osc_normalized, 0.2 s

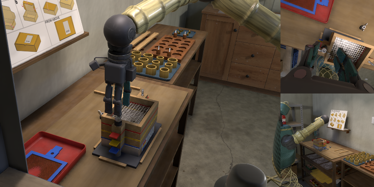R 681 242 210, 0 0 -100, 3 -100 0, 54. Base. Camera 357 951 675, 30 -83 -48, -93 -37 6

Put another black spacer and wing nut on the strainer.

[0.153, -0.188, 0.027, 0.001, -0.002, 0.422, 0.04, 0.000, 0.000, 0.000]
